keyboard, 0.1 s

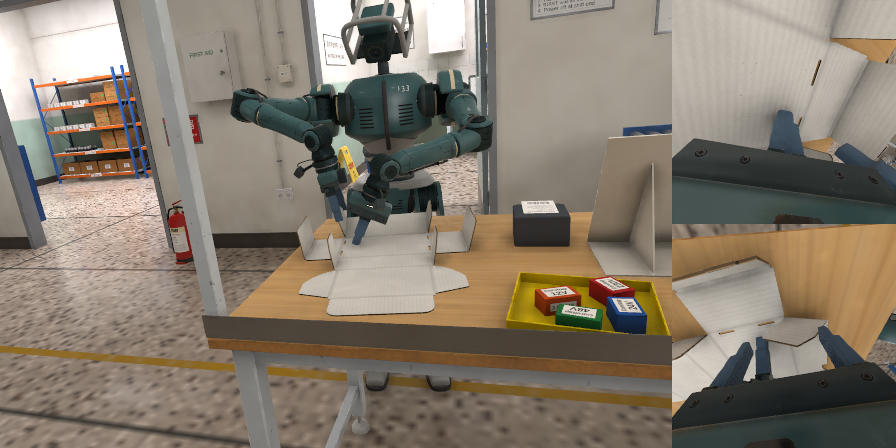R -24 331 1238, 18 98 -1, 12 -1 99, 92. L 13 399 1183, -42 90 5, -90 -43 12, 0. Base. Camera 414, -3 28 96, 99 11 0

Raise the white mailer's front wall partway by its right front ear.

R> a1 r2 s10 x9
